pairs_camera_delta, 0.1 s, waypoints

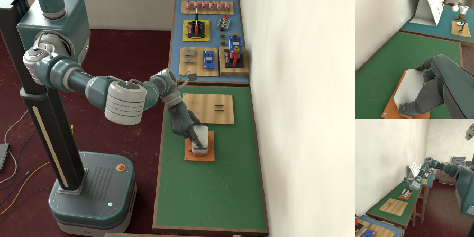R 75 56 1290, 58 58 57, -2 71 -70, 56, tips 17 0 125, 15 97 126, 7 45 63, -10 43 56, -22 42 51. Base. Camera 1049, 0 -68 -74

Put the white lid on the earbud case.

position x=+0 y=+2 z=+3 grip=-13 thumb thumb_x=+0 thumb_y=-1 thumb_z=+0 index index_x=+0 index_y=+1 index_z=+0 middle middle_x=+0 middle_y=+0 middle_z=+0 ring ring_x=+0 ring_y=+0 ring_z=+0 little little_x=+1 little_y=-1 little_z=+1 | base forward=+0 left=+0 turn_left=+0.0
